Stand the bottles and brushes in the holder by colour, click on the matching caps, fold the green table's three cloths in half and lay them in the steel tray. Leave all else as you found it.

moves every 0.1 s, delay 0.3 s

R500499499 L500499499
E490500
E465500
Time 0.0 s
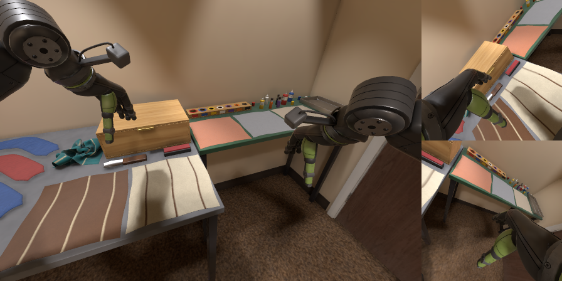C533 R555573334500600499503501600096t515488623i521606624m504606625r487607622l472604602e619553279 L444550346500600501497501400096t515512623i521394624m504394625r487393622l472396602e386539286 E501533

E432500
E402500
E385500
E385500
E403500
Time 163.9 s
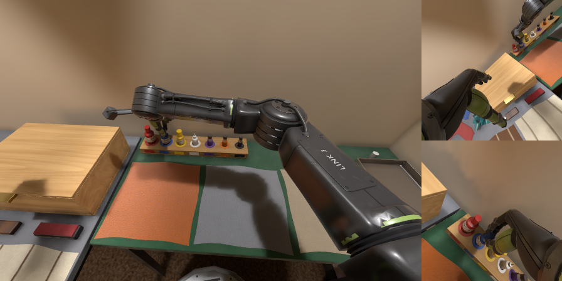C545 R456604364504600508481493598008t515534624i524556625m506558625r490543556l478542551e536559321 L379546290500600500479500402096t515512623i521394624m504394625r487393622l472396602e367552217 E492545

R501506499
hold
hold
R501502500
R501500500
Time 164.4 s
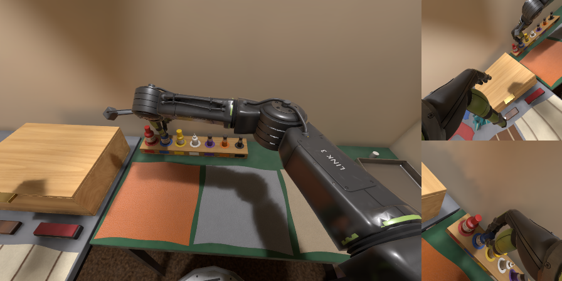C545 R456604365504600508481493598008t515534624i524556625m507558625r490543556l478542551e536559321 L379546290500600500479500402096t515512623i521394624m504394625r487393622l472396602e367553217 E492545

R501498500
R501496499
R502494499
R502494499500500500500
hold
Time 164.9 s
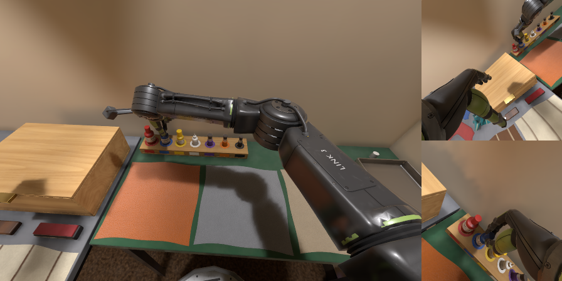C545 R456603364504600507481494598008t515534624i524556625m507558625r490543556l478542551e536558321 L379546290500600500479500402096t515512623i521394624m504394625r487393622l472396602e367552216 E492545

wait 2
R500500499t504524490
R501501499
R501502499
R501501499
R501500499
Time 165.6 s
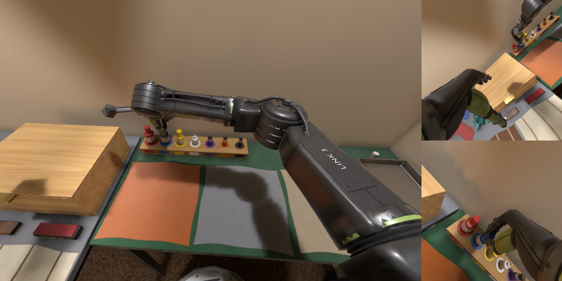C545 R456602364504600507481494598008t515534624i524556625m507558625r490543556l478542551e536558321 L379546290500600500479500402096t515512623i521394624m504394625r487393622l472396602e367552216 E492545

Rt503523491i497486494
hold
hold
Rt502517494i497491496m499490495
Rt501505499i499497499m500497499
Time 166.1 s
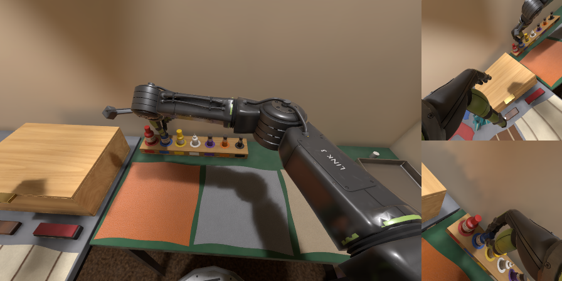C545 R456603364504600507481494598008t516534624i524556625m507558625r490543556l478542551e536558321 L379546290500600500479500402096t515512623i521394624m504394625r487393622l472396602e367552216 E492545

Rt500499500i500502500m500501500
Rt500497500i500503500m500504500
Rt500495500i500506500m500506500r500500501
Rt499489500i499513500m500511500r500499502l500499501
Rt499492500m500509500r500498506l501498505
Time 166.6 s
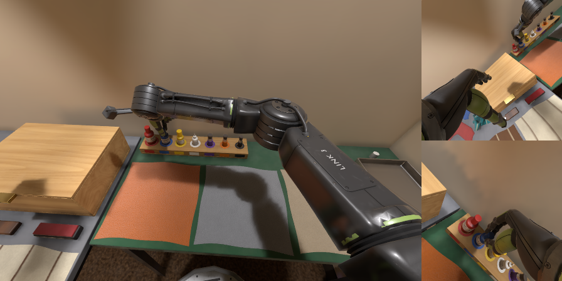C545 R456603364504600507481494598010t516533624i525557625m507559626r490543556l478542551e536558321 L379546290500600500479500402096t515512623i521394624m504394625r487393622l472396602e367552216 E492545

Rt499496500i499506500m500505500r500499504l500498504
Rr500499506
Rt500501500m499499500r500499505l501498503
Rl501499503
hold
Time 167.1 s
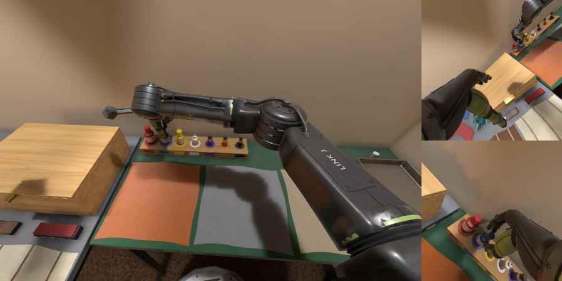C545 R456603364504600507481494598032t515523624i524570625m507570626r490541560l479540555e536558321 L379546290500600500479500402096t515512623i521394624m504394625r487393622l472396602e367552216 E492545

Rr500500501
Rl500500501
hold
R501497499e498494500
R501488499l500501501
R504478498
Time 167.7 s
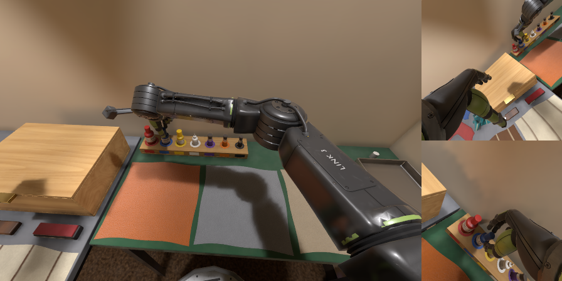C545 R456603364504600507481494598030t515524624i524569625m506569625r490540566l479538558e536558321 L379546290500600500479500402096t515512623i521394624m504394625r487393622l472396602e367552216 E492545

R514475492500502500500
R526478487500504501500
R536489490500506501500
R543497495499507501500
R545501496499507500500
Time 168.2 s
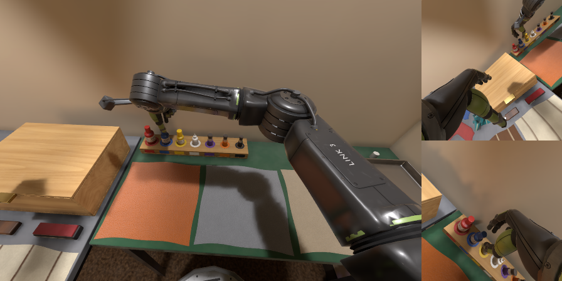C545 R460595362504600507483493598030t515524624i524569625m506569625r490540566l479539559e539554321 L379546290500600500479500402096t515512623i521394624m504394625r487393622l472396602e367552216 E492545

R545502496499507500500e535500500
R544502496500506500500e537499498
R545502496500507500500
R545502496499507501500
R545502497499507501500
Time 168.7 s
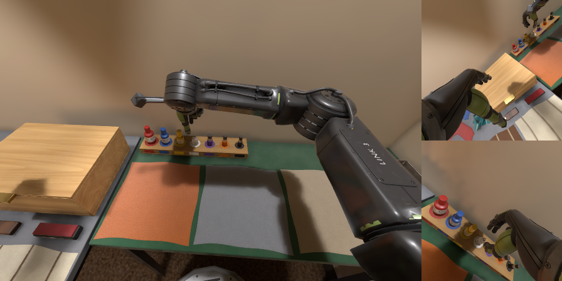C545 R483594360503600507495494600030t515524624i524569625m506569625r490540566l479539559e558554323 L379546290500600500479500402096t515512623i521394624m504394625r487393622l472396602e367552216 E492545

R545502497500507500500
R544501497500507500500e533499489
R544501496499507500500
R544501496499506500500
R545502496500506501500
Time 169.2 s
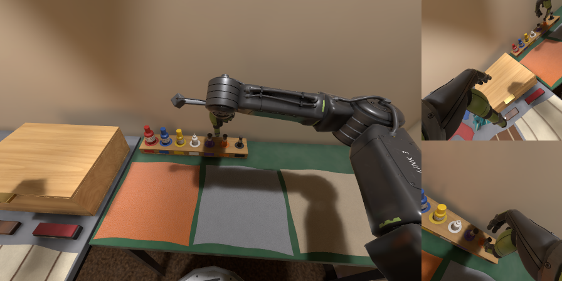C545 R508595358503600506509493599030t515524624i524569625m506569625r490540566l479539559e578556319 L378546290500600500479500402096t515512623i521394624m504394625r487393622l472396602e367552216 E492545

R544501497500507501500
R544501497500507500500
R544502496499507500500e531499477
R545502497499507501500e529497475
R545501497500507501500
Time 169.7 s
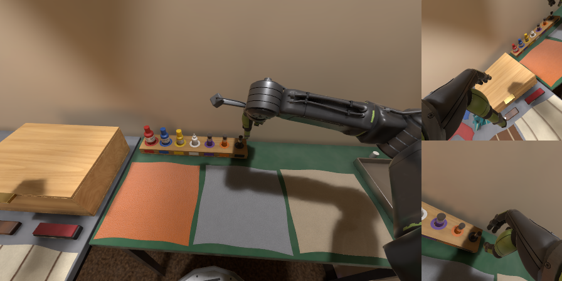C545 R532596357503600506521494597030t515524624i524569625m506569625r490540566l479539559e598557310 L378546290500600500479500402096t515512623i521394624m504394625r487393622l472396602e367553216 E492545

R545501496500507501500
R544501496500507500500
R544502497500507500500
R544502497500506501500
R544502497500506501500
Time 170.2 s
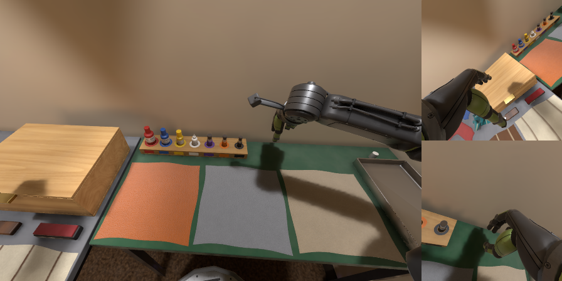C545 R556598355502600505534495594030t515524624i524569625m506569625r490540566l479539559e614557295 L378546290500600500479500402096t515512623i521394624m504394625r487393622l472396602e367553216 E492545

R544502497500507501500
R545502497500507500500
R544501497500507500500
R544501497500507501500
R544502498500507501500
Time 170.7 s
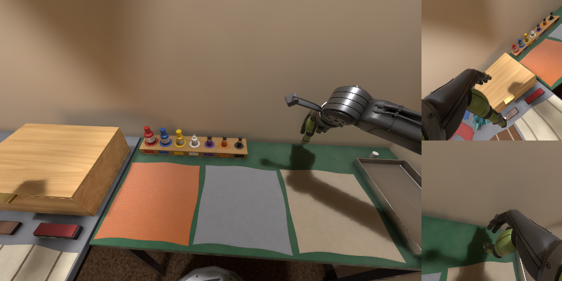C545 R580599353502600504546495589030t515524624i524569625m506569625r490540566l479539559e625557279 L378546290500600500479500402096t515512623i521394624m504394625r487393622l472396602e366553216 E492545

R544502498500507500500
R543501497500507500500
R543501497500507501500
R544502497500507501500
R544502497500507500500
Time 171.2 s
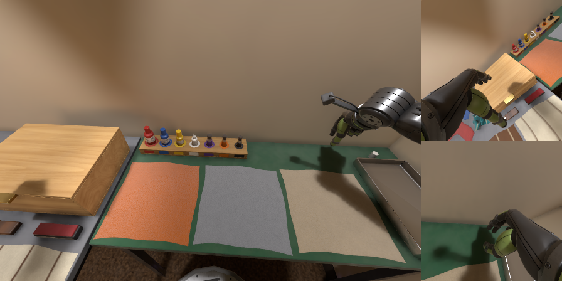C545 R605600352501600504557496582030t515524624i524569625m506569625r490540566l479539559e630555265 L378546290500600500479500402096t515512623i521394624m504394625r487393622l472396602e366553216 E492545

R543502497500507500500
R543501498500507501500e502501491
R543502498500507500500e502502493
R540506500500506500500e501501497
R536512503501505500500e500500501
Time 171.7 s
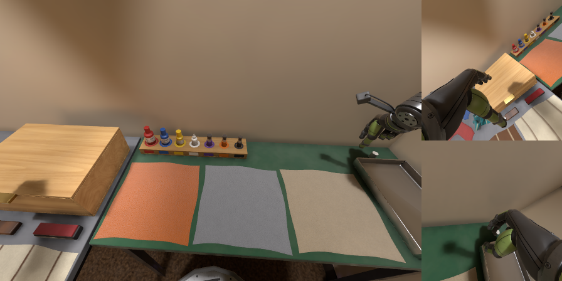C545 R629601350500600503568497573030t515524624i524569625m506569625r490540566l479539559e632554256 L378546290500600500479500402096t515512623i521394624m504394625r487393622l472396602e366553216 E492545

R528519506500504500500e499502506
R519522507500503500500
R510519506
R504514503500501499500
R500507501
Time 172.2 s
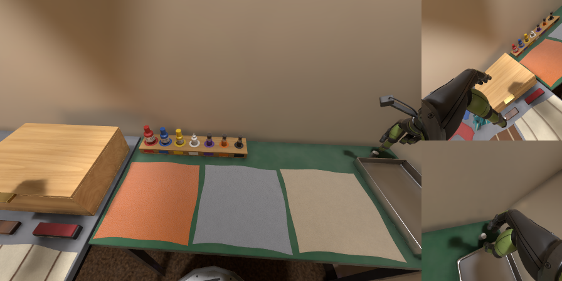C545 R648608352500600503575498566030t515524624i524569625m506569625r490540566l479539559e632554256 L378546290500600500479500402096t515512623i521394624m504394625r487393622l472396602e366552217 E492545

hold
hold
R500499500
hold
hold
R499499501
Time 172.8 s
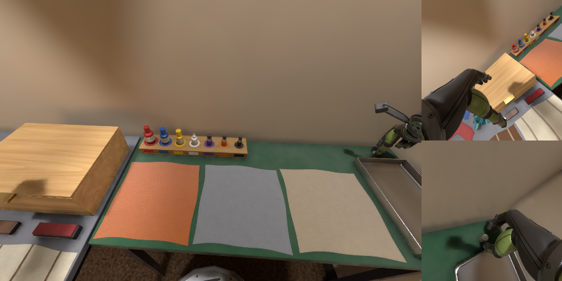C545 R650613353500600503576498565030t515524624i524569625m506569625r490540566l479539559e631555258 L378546290500600500479500402096t515512623i521394624m504394625r487393622l472396602e366552217 E492545

hold
R499499501
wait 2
R499502501
R499505501
R500508500
R500510500
R500510500
R500508500
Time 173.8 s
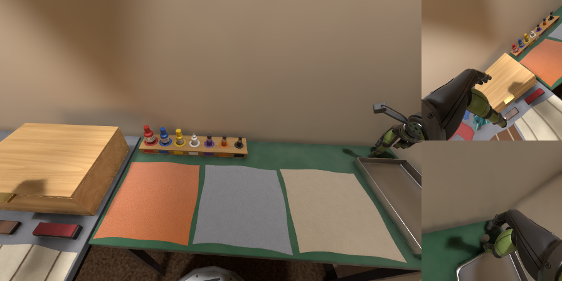C545 R650614353500600503575498566030t515524624i524569625m506569625r490540566l479539559e631555259 L378546290500600500479500402096t515512623i521394624m504394625r487393622l472396602e366552217 E492545

R500505500
R499503501
R499501501
hold
hold
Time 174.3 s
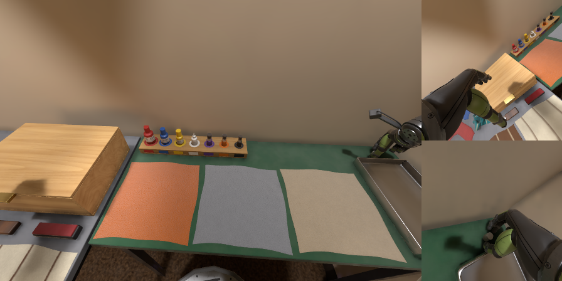C545 R650619353500600503576498565030t515524624i524569625m506569625r490540566l479539559e631556259 L378546290500600500479500402096t515512623i521394624m504394625r487393622l472396602e366552217 E492545

Rt500504500i500495500m500495500
hold
Ri500495500m500495500
Rt500503500i500495500m500495500
Rt500503500i500495500m500495500
Rt500503500i499495500m500495500
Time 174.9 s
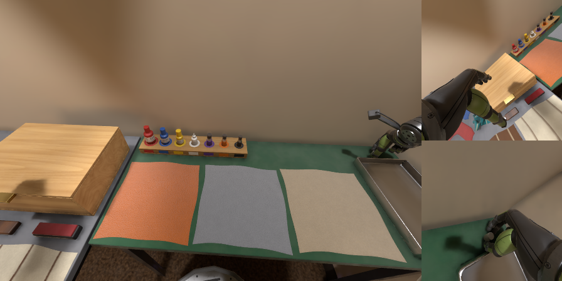C545 R650619353500600503576498565023t515527624i524565625m506565626r490540566l479539559e631556260 L378546290500600500479500402096t515512623i521394624m504394625r487393622l472396602e366552217 E492545

Rt500504500i499495500m500494500
Rt500504500i500495500m500494500
Rt500499500i500495500m500500499
Rt500505499i500498499m500497498
Rt501516495i498495497m500492496r500500498l500500498
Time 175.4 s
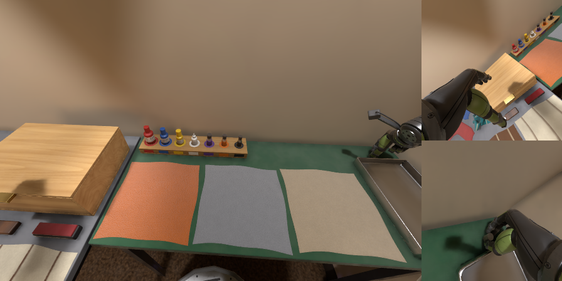C545 R650619353500600503576498566013t515530624i523558626m506559626r490540566l479539559e631556260 L378546290500600500479500402096t515512623i521394624m504394625r487393622l472396602e366552217 E492545

Rt502524492i498492496m500488495r500500497l501500497
Rt502519494i498493497m500491496
Rr500500497l501501497
Rt501517494m499490495r500500497
Rl500500498
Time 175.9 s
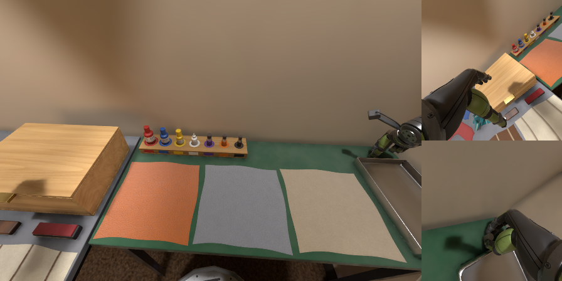C545 R650619353500600503576498565010t515532624i523556625m507558626r490540564l479539557e631556260 L378546290500600500479500402096t515512623i521394624m504394625r487393622l472396602e366552217 E492545

Rr500500497l500500498
R500494500
R500484499r500501497l500501498
R497474498
R491466498500499500500
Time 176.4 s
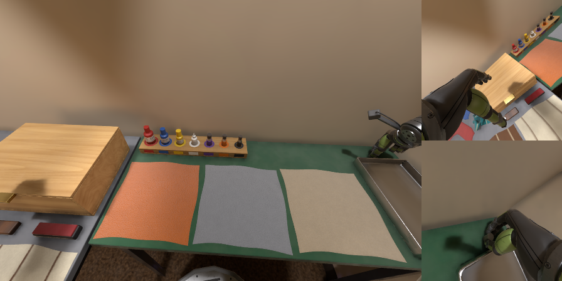C545 R650619353500600503576498566010t515532624i523557625m507558625r491540560l479540554e631556260 L378546290500600500479500402096t515512623i521394624m504394625r487393622l472396602e366552217 E492545

R484464499500497500500r499501499l500501499
R477469500500496500500t502518494i499492497
R470477501500495500500t502521493i499491497m499489495r499501499l500501499
R463487502500493500500t502523491i498490496m499488494r500501499
R459493503499492500500t502524491i498489496m499487494
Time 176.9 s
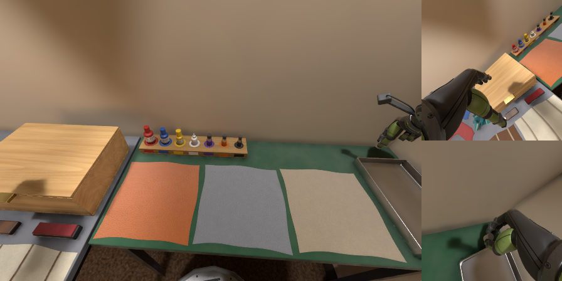C545 R645604353500600504574497568010t515532624i523557625m507558625r490541557l478541552e632554257 L378546290500600500479500402096t515512623i521394624m504394625r487393622l472396602e366552217 E492545

R458494503499492500500r500501499
R458494503500492501500t501520493i498491497m499488495
R458495503500492501500t501516495i498494498m499490496
R458494503500491500500m499490495r500501500
R458494503500491500500i499493497
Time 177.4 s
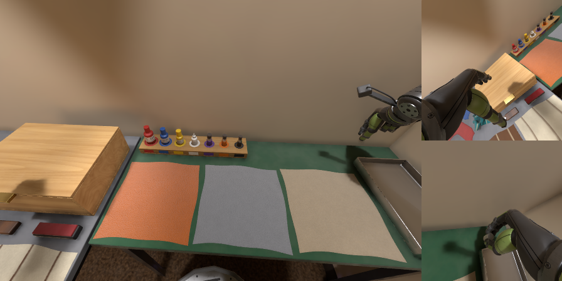C545 R624597354500600504564497577009t516532624i524556625m507558626r490542556l478542551e631554259 L378546290500600500479500402096t515512623i521394624m504394625r487393622l472396602e366552217 E492545

R459494503500492500500t501518494i499492497e496498516 Le500500501
R458494503500492500500
R458493503500492500500
R459495503499492500500
R459495503499492501500
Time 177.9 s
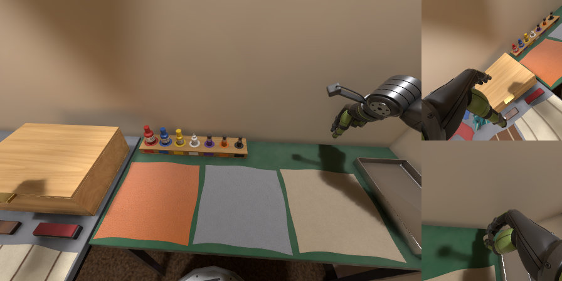C545 R601595355500600504551497586010t516532624i524556625m506557626r490543556l478542551e630555266 L378546290500600500479500402096t515512623i521394624m504394625r487393622l472396602e366553217 E492545

R458497503500493501500
R458499503500493500500
R459499503500493500500e487499526
R458499503500493500500e486498526
R458499503500493500500e483499527
